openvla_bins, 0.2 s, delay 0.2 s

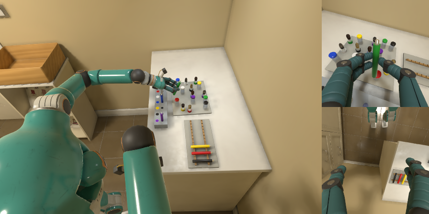R -32 230 591, 7 66 75, -20 -72 66, 126, tips 0 -75 146, 12 74 147, -12 74 147. L 86 -108 1064, 85 19 49, 25 67 -70, 9, tips 0 14 145, 12 -12 146, -12 -13 146. Base. Camera 1670, -7 -66 -75

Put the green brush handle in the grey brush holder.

128 128 128 128 128 128 255 128 128 128 128 128 128 128 128 128 105 109 157 139 149 108 0 128 128 128 128 128 128 128 128 128 128 128 128
